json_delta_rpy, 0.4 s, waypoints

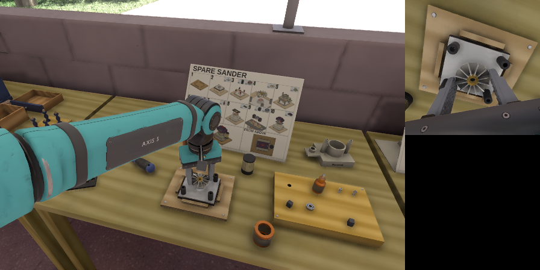R 582 -116 904, 0 0 -100, -64 76 0, 54. Camera 138 -316 1434, 73 32 -60, 41 -91 1

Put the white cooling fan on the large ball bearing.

{"arm": {"position": {"x": -0.6, "y": -0.2, "z": -6.1}, "grip": 0.40}}
